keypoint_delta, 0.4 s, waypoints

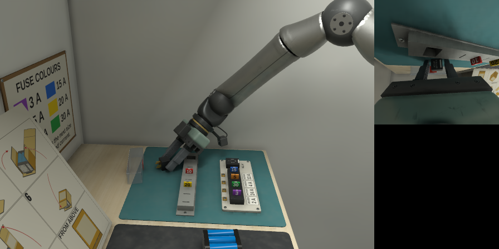R -48 449 835, -66 71 -27, 38 0 -93, 39. Camera 464, 0 37 93, 100 -1 0

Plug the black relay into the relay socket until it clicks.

R500501501507500479492500517
